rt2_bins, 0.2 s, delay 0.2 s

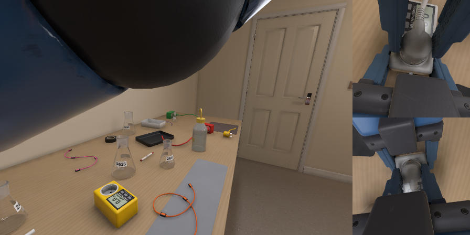R 562 119 80, -8 31 -95, 98 22 -1, 33. L 559 131 24, 15 -71 -69, -98 -20 -1, 64. Base. Camera 253 -29 324, 41 -89 -22, -90 -43 4

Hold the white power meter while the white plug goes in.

0 128 128 128 128 128 128 255 128 128 128 128 128 128 109 128 128 128
